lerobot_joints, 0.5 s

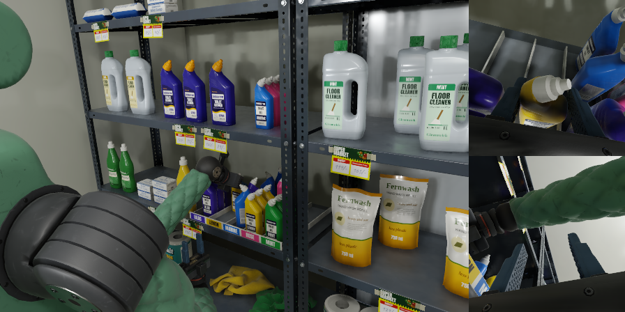R joints 29 2 -47 59 21 102 37, 744 59 -1, 0 0 100, -97 26 0, 55. L joints 39 -3 -19 85 4 -69 7, 1015 -8 101, 78 -20 -59, -25 -97 -1, 54. Torso joints 693. Base. Camera -236 -583 642, 86 41 -29, 41 -91 -6
{"right_j1.pos": 28.5, "right_j2.pos": 1.6, "right_j3.pos": -46.8, "right_j4.pos": 58.9, "right_j5.pos": 21.5, "right_j6.pos": 101.6, "right_j7.pos": 36.8, "right_grip.pos": 50, "left_j1.pos": 38.8, "left_j2.pos": -3.1, "left_j3.pos": -19.2, "left_j4.pos": 85.5, "left_j5.pos": 3.6, "left_j6.pos": -68.7, "left_j7.pos": 7.5, "left_grip.pos": 49, "t1.pos": 693.1, "forward.pos": 0.0, "left.pos": 0.0, "turn_left.pos": 0.0}

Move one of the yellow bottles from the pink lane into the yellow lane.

{"right_j1.pos": 28.6, "right_j2.pos": 1.5, "right_j3.pos": -46.8, "right_j4.pos": 58.8, "right_j5.pos": 21.5, "right_j6.pos": 101.6, "right_j7.pos": 36.8, "right_grip.pos": 50, "left_j1.pos": 38.4, "left_j2.pos": -3.0, "left_j3.pos": -19.3, "left_j4.pos": 86.2, "left_j5.pos": 3.6, "left_j6.pos": -69.2, "left_j7.pos": 7.5, "left_grip.pos": 63, "t1.pos": 693.1, "forward.pos": -0.1, "left.pos": 0.0, "turn_left.pos": 0.0}
